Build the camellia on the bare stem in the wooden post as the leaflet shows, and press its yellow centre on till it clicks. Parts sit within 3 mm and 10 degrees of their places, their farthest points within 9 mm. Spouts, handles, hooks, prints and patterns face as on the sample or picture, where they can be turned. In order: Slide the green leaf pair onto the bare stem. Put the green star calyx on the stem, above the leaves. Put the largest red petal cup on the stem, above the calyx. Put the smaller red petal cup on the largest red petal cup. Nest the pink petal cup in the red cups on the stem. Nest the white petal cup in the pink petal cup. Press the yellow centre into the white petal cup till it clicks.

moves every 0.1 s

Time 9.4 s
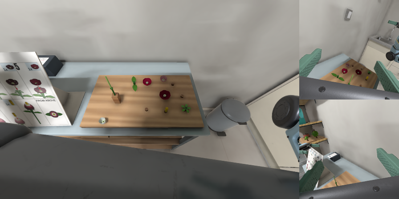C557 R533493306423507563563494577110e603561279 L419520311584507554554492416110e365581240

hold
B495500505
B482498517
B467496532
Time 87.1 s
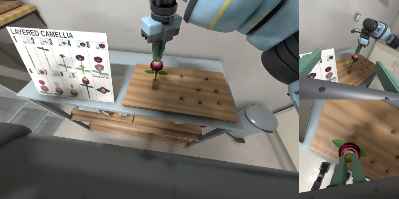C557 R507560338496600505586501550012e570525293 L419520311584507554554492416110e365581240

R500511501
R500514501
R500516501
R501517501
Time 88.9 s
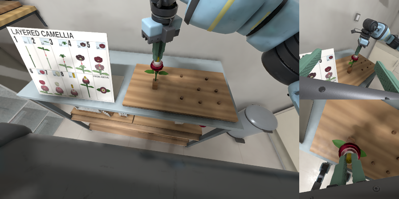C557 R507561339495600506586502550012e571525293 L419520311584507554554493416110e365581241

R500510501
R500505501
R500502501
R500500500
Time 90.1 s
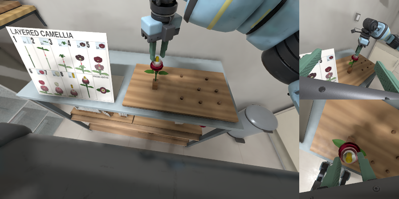C557 R507560338496600504586502550041e570524293 L419520311584507554554492416110e365581240

R500501501500500500540
R500500500500500500531
hold
R500500500
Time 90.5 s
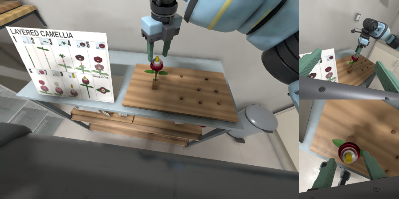C557 R507560338496600505586501550063e570524293 L419520311584507554554492416110e365581240

hold
hold
hold
R500497500
R500491500
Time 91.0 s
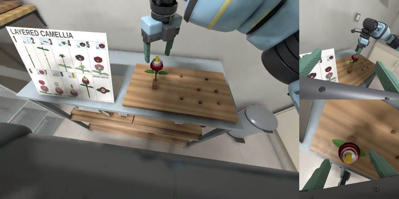C557 R507560338496600505586501550080e570524293 L419520311584507554554492416110e365581240

R502485497501500500500
R505481492503500501500
R508482488506500504500
R509486485510500506500
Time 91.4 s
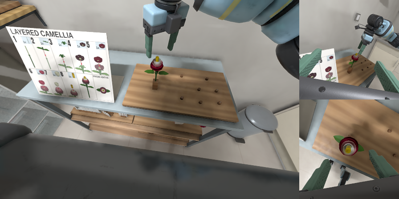C557 R509552335493599510586501550080e575521291 L419520311584507554554492416110e365581240

R509489484513500507500
R509491484514500508500
R509491485514500508500
R510490484514500508500
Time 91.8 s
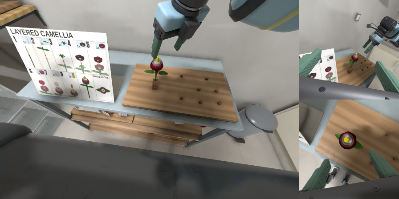C557 R513548328482594530586500550080e591522287 L419520311584507554554492416110e365581240

R508490485512500507500
R507493488508500504500
R504496492504500502500
hold
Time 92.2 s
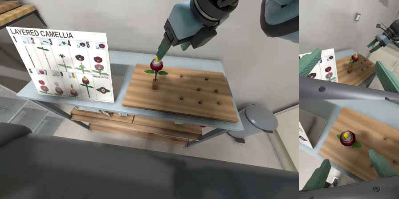C557 R516544323475587543586500550080e600523283 L419520311584507554554492416110e365581240

hold
R500500500500500500500
R500500500
hold
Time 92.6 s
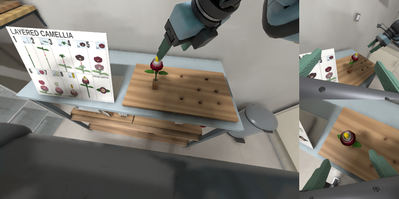C557 R516544323475587543587500550080e600523283 L419520311584507554554492416110e365581240

hold
hold
hold
hold
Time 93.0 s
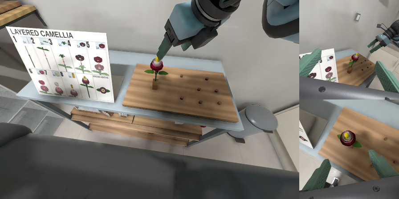C557 R516544323475587543587500550080e600523283 L419520311584507554554492416110e365581240

done
